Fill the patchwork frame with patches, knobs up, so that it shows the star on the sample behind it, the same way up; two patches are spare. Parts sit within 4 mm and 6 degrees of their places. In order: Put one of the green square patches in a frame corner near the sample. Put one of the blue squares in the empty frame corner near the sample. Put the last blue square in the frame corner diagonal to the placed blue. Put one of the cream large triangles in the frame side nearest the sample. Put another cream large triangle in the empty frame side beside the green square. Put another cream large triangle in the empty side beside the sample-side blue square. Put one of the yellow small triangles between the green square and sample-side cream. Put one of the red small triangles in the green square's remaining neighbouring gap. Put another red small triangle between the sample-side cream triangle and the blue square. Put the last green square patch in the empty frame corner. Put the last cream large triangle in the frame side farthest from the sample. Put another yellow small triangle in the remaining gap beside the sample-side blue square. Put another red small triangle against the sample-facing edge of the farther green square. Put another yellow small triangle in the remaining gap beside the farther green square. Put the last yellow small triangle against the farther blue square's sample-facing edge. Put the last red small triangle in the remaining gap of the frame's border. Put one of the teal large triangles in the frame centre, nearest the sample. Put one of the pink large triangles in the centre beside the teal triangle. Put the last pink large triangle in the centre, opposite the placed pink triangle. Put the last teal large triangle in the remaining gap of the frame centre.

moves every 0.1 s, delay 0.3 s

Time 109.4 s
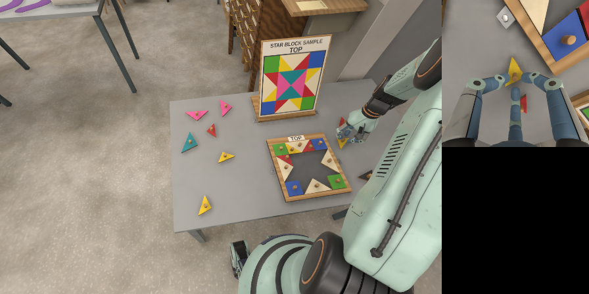C560 R628671360500600500451500587022t500481647i517510647m484510647e591546310 E492560

Rt500505500i495497500m505496500
Rt500503500i495497499m506496499
Rt500504498i494497497m506496497
R500500500t500508495i490494493m511494493
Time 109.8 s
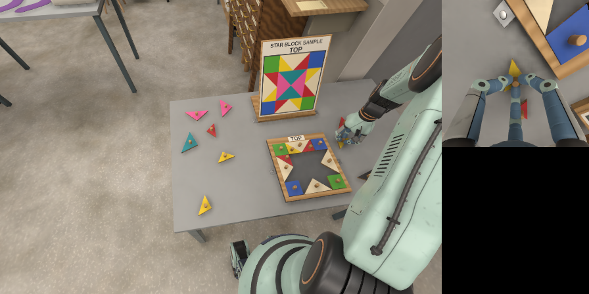C560 R628674361500600500451500587010t500487647i512507647m489507648e592549312 E492560

R500495500t500511493i486492490m515492489
R499487499i486492491m514492490
R498475498m513492491
R495467497500499500500t500510495i487493492m513492492
